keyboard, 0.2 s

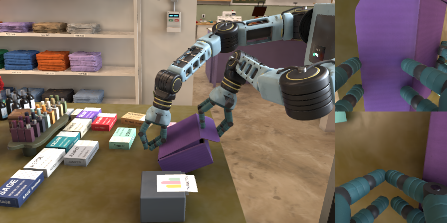R -52 453 903, -27 96 -13, 96 26 -5, 0, tips 18 -13 132, 19 1 129, -19 7 130, -19 -11 131. L 136 373 887, -41 91 0, -91 -41 2, 44, tips 19 19 129, 19 -41 131, -19 -41 131, -19 19 129. Base. Camera 512, 1 35 94, 100 -2 0

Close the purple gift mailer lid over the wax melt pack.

R> z16 index 0 5 0 middle 0 1 1 L> a4 f7 j3 x15 thumb 0 -2 -1 index 0 3 -1 middle 0 4 -1 ring 0 -3 -1
